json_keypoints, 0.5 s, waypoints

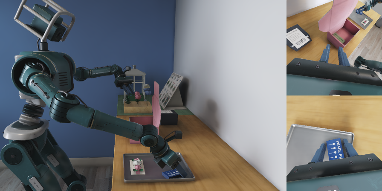R 631 -421 20, 58 28 -77, 41 -91 -2, 57. L 466 243 209, 45 -65 -62, -82 -57 1, 26. Base. Camera 424 -1322 473, 7 98 -18, 100 -7 1
{"right": {"points": [561.8, -454.4, 112.5, 615.4, -386.1, 21.2, 647.1, -456.0, 19.7]}, "left": {"points": [412.0, 320.9, 283.2, 446.9, 230.3, 209.0, 484.5, 256.6, 208.8]}, "base": [0.0, 0.0, 0.000]}

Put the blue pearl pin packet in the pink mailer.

{"right": {"points": [562.9, -455.1, 109.5, 623.0, -398.6, 19.0, 643.5, -443.8, 18.0]}, "left": {"points": [411.5, 320.8, 283.9, 446.5, 230.1, 209.9, 484.0, 256.4, 209.6]}, "base": [-0.1, 0.2, 0.000]}
